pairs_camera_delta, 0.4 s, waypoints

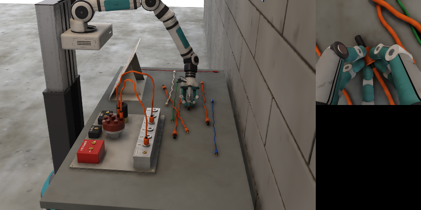R 173 -5 1944, -6 99 -15, 8 16 98, 20, tips 0 -19 147, 14 -5 146, 11 14 146, -11 14 146, -14 -4 146. Base. Camera 832, 0 -91 -42

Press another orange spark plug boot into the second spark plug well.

position x=+1 y=-22 z=-10 rotation rx=+0.2 ry=+0.0 rz=-0.1 grip=-16 thumb thumb_x=+0 thumb_y=+8 thumb_z=-3 index index_x=-9 index_y=+3 index_z=-4 middle middle_x=-6 middle_y=-7 middle_z=-4 ring ring_x=+6 ring_y=-7 ring_z=-4 little little_x=+9 little_y=+2 little_z=-4
